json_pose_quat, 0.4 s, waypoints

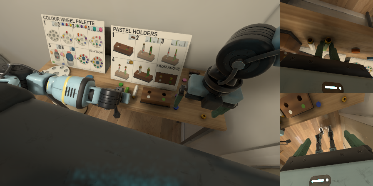R 351 -101 216, 0 0 -100, 0 -100 0, 110. L 449 209 16, 62 4 -79, -6 100 0, 20. Base. Head 17 55. Camera 142 22 536, 55 17 -82, 30 -95 0
{"right": {"position": [0.351, -0.101, 0.216], "rotation": [0.000, -1.000, 0.000, -0.001], "gripper": 0.110}, "left": {"position": [0.449, 0.209, 0.016], "rotation": [0.326, -0.028, 0.945, 0.009], "gripper": 0.020}, "base": [0.000, 0.000, 0.000], "head": [0.303, 0.959]}

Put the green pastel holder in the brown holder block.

{"left": {"position": [0.450, 0.203, 0.058], "rotation": [0.311, -0.073, 0.947, -0.035], "gripper": 0.000}}
